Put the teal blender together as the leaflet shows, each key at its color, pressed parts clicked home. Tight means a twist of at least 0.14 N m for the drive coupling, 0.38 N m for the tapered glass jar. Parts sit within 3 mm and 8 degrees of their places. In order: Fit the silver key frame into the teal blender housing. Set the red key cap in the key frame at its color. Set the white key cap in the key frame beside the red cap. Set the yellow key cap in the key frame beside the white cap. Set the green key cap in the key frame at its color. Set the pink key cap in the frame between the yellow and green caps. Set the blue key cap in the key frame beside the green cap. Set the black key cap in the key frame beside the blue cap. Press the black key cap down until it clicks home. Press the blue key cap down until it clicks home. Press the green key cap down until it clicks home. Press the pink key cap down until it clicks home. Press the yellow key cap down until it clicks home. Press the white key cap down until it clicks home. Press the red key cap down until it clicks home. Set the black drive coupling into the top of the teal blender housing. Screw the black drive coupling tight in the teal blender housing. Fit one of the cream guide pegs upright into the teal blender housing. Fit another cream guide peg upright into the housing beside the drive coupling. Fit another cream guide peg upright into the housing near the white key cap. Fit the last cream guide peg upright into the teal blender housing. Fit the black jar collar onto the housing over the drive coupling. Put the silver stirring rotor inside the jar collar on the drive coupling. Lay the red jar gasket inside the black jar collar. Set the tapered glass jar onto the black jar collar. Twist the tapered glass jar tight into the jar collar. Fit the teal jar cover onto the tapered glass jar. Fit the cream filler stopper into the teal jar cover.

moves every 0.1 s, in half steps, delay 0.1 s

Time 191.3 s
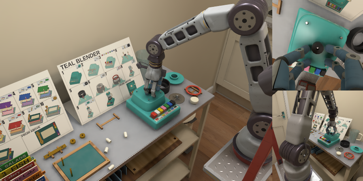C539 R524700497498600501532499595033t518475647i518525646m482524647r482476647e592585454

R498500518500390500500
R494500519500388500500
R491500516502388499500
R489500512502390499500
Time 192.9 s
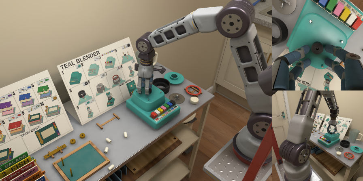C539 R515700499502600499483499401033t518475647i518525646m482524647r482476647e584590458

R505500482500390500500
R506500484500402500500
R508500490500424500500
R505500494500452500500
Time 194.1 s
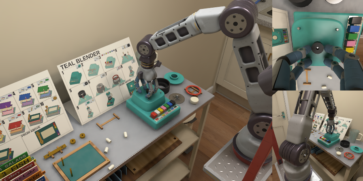C539 R516700495502600500564499423025t518480647i518521646m482520647r482480647e585588456

R494500512500582500500t500502499i500498499m500498499r500502499
R496500515500602500500t500508496i500489496m500489496r500511496
R498500518500614500500t500514494i500480492m500481492r500518492
R501500519500616500500t500517493i500478491m500480491r500520491
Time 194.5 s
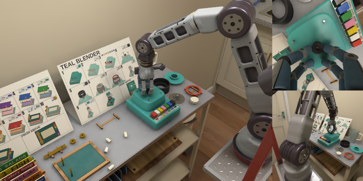C539 R515700498502600499498499400021t518482646i518519646m482509643r482491643e584590458

R505500518500616500500i500478491m500487494r500513494
R510500518500618500500t500515494i500480492m500493497r500507497
R513500515500618500500t500513495i500483493m500495498r500505498
R517500510500616500500t500512495i500484494m500497499r500503499
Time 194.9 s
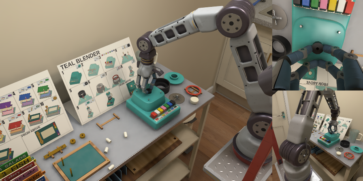C539 R516700502501600498430499429021t518482646i518519645m482506641r482494641e584590459

R517500507500616500500t500511496i500486495m500498499r500502499
R519498504500616500500t501510497i500487496m500499500r500501500
R519500499500616500500m500499500
R518500495500618500500i500488496m500499500r500501500
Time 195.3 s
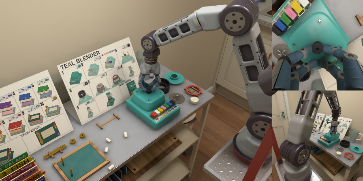C539 R521700503499600498402499517021t518482646i518519646m482507642r482493642e588588459

R518500490500618500500t500508497i500489496m500501500r500499500
R515500487500616500500t500507497i500491497m500502501r500498501
R511500485500616500500t500506498i500492498m500504502r500496502
R507500483500618500500i500493498
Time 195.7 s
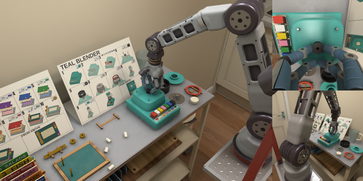C539 R524700501498600500450499586022t518482646i518520646m482509643r482491643e591586457

R504500481500618500500i500492497m500501500r500499500
R499500481500616500500
R495500482500616500500
R492500481500618500500
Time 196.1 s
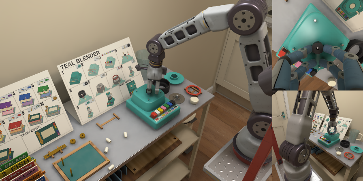C539 R524700497499600501523499597022t518482646i518520646m482510643r482490643e592585455

R489500484500618500500t500508497i500490497m500499499r500502499
R485500489500616500500i500488496m500498499
R483500493500616500500t500509497i500487496m500496499r500504499
R481500494500618500500t500510497i500486496
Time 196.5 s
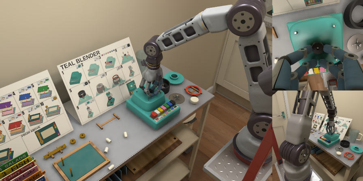C539 R521700494500600502593499536022t518482646i518520646m482508642r482492642e589586454

R483500497500604500500
R488500501501578502500t500508497i500488496m500499500r500500501
R491500501501548502500t500507498i500490497m500502501r500498501
R496500501500522500500t500505499i500493499m500505502r500496502
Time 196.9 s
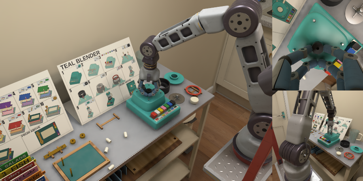C539 R518700494501600502597500477022t518482647i518520646m482507643r482492643e587587454

Rt500504499i500495499m500506502r500495502
Rt500503499i500495499m500506502r500494502
Ri500496499
Rt500501499i500498499m500501500r500499500
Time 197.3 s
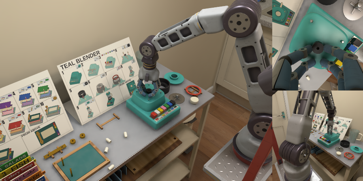C539 R518700494501600502597499475023t518482647i518521647m482513645r482487645e587587454

Rt500501500i500499500m500497499r500503499
Rt500499500i500501500m500498499r500503499
Rr500501499
Rt500499500i500501500m500501500r500499500
Rt500499500i500501500m500502500r500498500
Rt500495500i500505500m500506501r500494501
Ri500505500m500509501r500491501
Ri500503500m500509502r500491502
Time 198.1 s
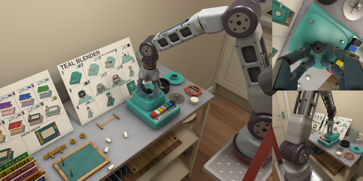C539 R518700494501600501597499475031t518477647i518525647m482516645r482485645e587587454

Rr500493501
Ri500498500m500504501r500496501
hold
R504500499500484500500
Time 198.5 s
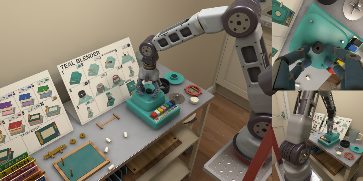C539 R518700494501600501597499475034t518475647i518525647m482524646r482476646e587587454

R509500499500458500500r500499500
R512500499500430500500
R514500503500408500500
R516498506500394500500
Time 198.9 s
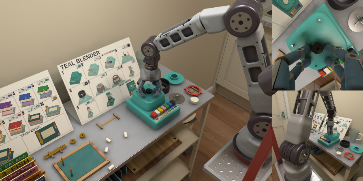C539 R520700494500600502599499513033t518475647i518525647m482524647r482476647e588586454

R517500507500390500500
R514500510500388500500
R512500514500388500500
R509500516500390500500
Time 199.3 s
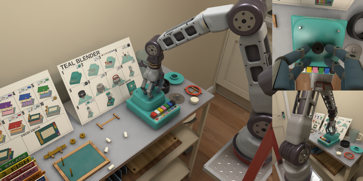C539 R523700495499600501559500581033t518475647i518525647m482524647r482476646e591585454

R505500518500390500500
R503500518500388500500
R498500518500388500500
R495500518500390500500
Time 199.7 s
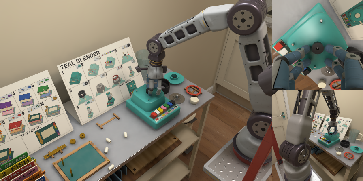C539 R524700499498600500480500598033t518475647i518525647m482524647r482476646e592586456

R491500516502390499500
R487500514502388499500
R484500511500388500500
R484500509500390500500
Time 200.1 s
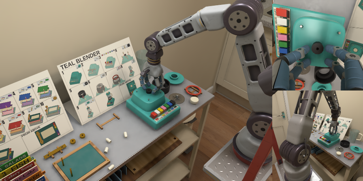C539 R522700503499600499410499543033t518475647i518525647m482524647r482476646e589588458

R483500504500390500500
R482500498500388500500
R481500496500388500500
R483500493500390500500
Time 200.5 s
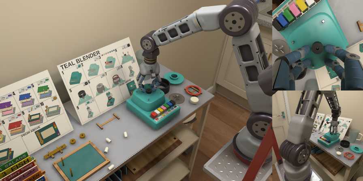C539 R518700503500600498407499463033t518475647i518525647m482524647r482476646e586589459

R486502490500390500500
R488500486500388500500
R490500485500388500500
R493500483500390500500
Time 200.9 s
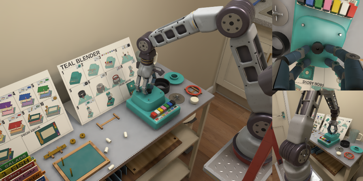C539 R515700500501600498455499411033t518475647i518525647m482524647r482476646e584590459

R497500482500390500500
R502500482500390500500
R505500482500390500500
R506500484500402500500
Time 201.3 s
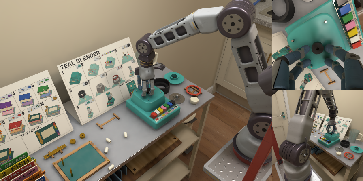C539 R515700496502600500544499410033t518475647i518525647m482524647r482476646e584589456

R506500488500424500500
R505500494500452500500
R502498499500478500500
hold
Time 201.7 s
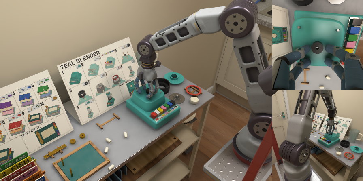C539 R516700495502600500575499434033t518475647i518525647m482524647r482476646e585588455

hold
hold
R499500503500512500500t500505500i500496500m500497500r500503500
R498500504500526500500t500506500i500495500m500495500r500505500
R495502506500550500500t500506500i500495500
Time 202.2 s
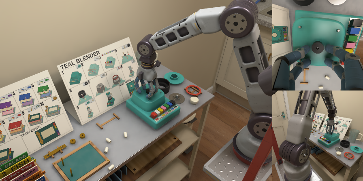C539 R516700495502600500573499432031t518477647i518524647m482524647r482476646e585588455

R494500509500572500500i500496500m500496500r500505500
R495500513500594500500t500506498i500493498m500494498r500506498
R497502517500608500500t500512495i500484494m500486495r500514495
R499502520500616500500t500514494i500482492m500485493r500515493
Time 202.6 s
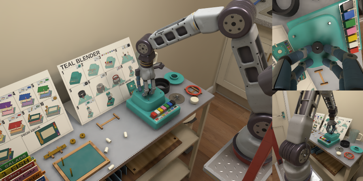C539 R515700497502600499521499402022t518481647i518520647m482516645r482484645e584589457

R504500519500618500500t501511496i500485495m500492497r500508497
R507500517500618500500t501509497i500488496m500501501r500499501
R510500515500616500500t500507497i500490496m500504502r500496502
R515500511500616500500t500506498i500492497m500505502r500495502
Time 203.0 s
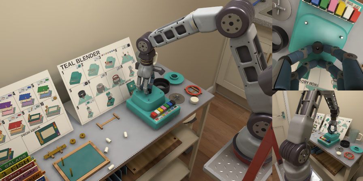C539 R516700501501600498439499421021t519482647i518519646m482508642r482492642e584590459

R518500509500618500500t500505498i500494498m500506502r500494502
R519498506500618500500m500503501r500496501
R520500501500618500500t500507497i500490497m500499499r500501499
R519500496500618500500t500510497i500487496m500495498r500505498
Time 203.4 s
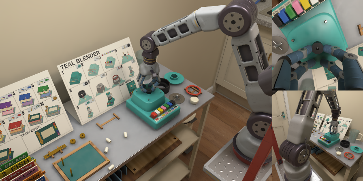C539 R520700503499600498400499496022t518481647i518520646m482513644r482487644e587588459

R517498493500616500500t500511496i500485494m500493497r500507497
R516498489500616500500t500512496i500484494m500493498r500507498
R513500486500618500500t501511496m500497499r500503499
R510500483500618500500t501509497i500487496m500501501r500499501
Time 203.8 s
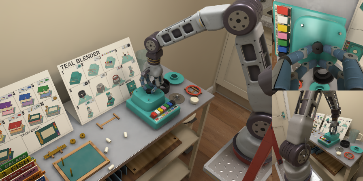C539 R523700501498600499432499574021t518482646i518520646m482507642r482493642e590586457

R506498481500616500500t500507497i500489496m500503501r500497501
R501498480500616500500t500506498i500491498m500505502r500495502
R496500481500618500500t500505498i500493498m500506502r500494502
R493500483501618502500
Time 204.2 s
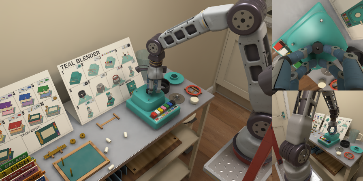C539 R524700498499600501512499599022t518482646i518520647m482510643r482489643e591585455

R490500482501618502500i500492497m500501500r500499500
R487500485500618500500t500508497i500489496m500497499r500503499
R483500490500618500500t500509497i500486495m500494498r500506498
R481500494500616500500t500510496i500485494m500494497r500506497
